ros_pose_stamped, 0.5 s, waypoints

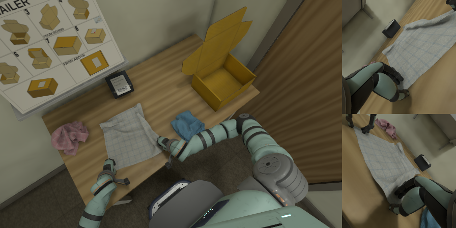R 386 -105 13, 0 0 -100, 99 14 0, 23, tips 13 21 104, 18 57 105, 3 57 105. L 441 146 13, 0 0 -100, -96 29 0, 23, tips 13 -22 104, 18 -57 106, 3 -57 105. Base. Camera 196 24 897, 32 -28 -91, -60 -80 3
right_pose: {position: {x: 0.3862, y: -0.1047, z: 0.0127}, orientation: {x: 0.657, y: 0.753, z: 0.000, w: 0.002}}
right_gripper: {position: 0.0231}
right_thumb: {thumb_x: 0.0126, thumb_y: 0.0213, thumb_z: 0.1043}
right_index: {index_x: 0.0175, index_y: 0.0570, index_z: 0.1053}
right_middle: {middle_x: 0.0035, middle_y: 0.0571, middle_z: 0.1049}
left_pose: {position: {x: 0.4414, y: 0.1462, z: 0.0130}, orientation: {x: 0.597, y: -0.802, z: 0.002, w: 0.001}}
left_gripper: {position: 0.0232}
left_thumb: {thumb_x: 0.0130, thumb_y: -0.0216, thumb_z: 0.1044}
left_index: {index_x: 0.0178, index_y: -0.0572, index_z: 0.1055}
left_middle: {middle_x: 0.0034, middle_y: -0.0575, middle_z: 0.1053}
base: {forward: 0.0000, left: 0.0000, turn_left: 0.000}

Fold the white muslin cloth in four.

right_pose: {position: {x: 0.3895, y: -0.1048, z: 0.0101}, orientation: {x: 0.657, y: 0.754, z: -0.001, w: 0.002}}
right_gripper: {position: 0.0137}
right_thumb: {thumb_x: 0.0126, thumb_y: 0.0262, thumb_z: 0.1043}
right_index: {index_x: 0.0175, index_y: 0.0532, index_z: 0.1052}
right_middle: {middle_x: 0.0035, middle_y: 0.0514, middle_z: 0.1050}
left_pose: {position: {x: 0.4439, y: 0.1451, z: 0.0103}, orientation: {x: 0.597, y: -0.802, z: 0.001, w: 0.002}}
left_gripper: {position: 0.0128}
left_thumb: {thumb_x: 0.0130, thumb_y: -0.0266, thumb_z: 0.1044}
left_index: {index_x: 0.0178, index_y: -0.0521, index_z: 0.1054}
left_middle: {middle_x: 0.0034, middle_y: -0.0524, middle_z: 0.1052}
base: {forward: 0.0000, left: 0.0001, turn_left: 0.000}
